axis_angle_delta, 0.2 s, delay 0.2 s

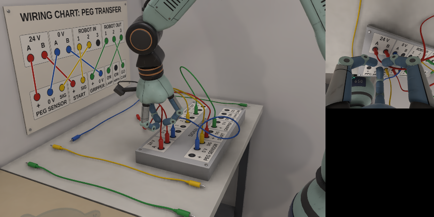R 402 -70 107, -6 -21 -98, -28 -93 22, 13, tips 0 -14 131, 12 7 130, -13 8 130. Base. Camera 139 612 436, 33 -87 -36, -94 -35 -1

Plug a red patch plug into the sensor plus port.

position: 0.3 -0.4 10.4; rotation: -0.03 0.16 0.99 8.6; gripper: 7.3; thumb: 0.0 -3.2 1.6; index: 2.6 1.5 1.6; middle: -2.7 1.5 1.6
base: 0.0 0.0 0.0
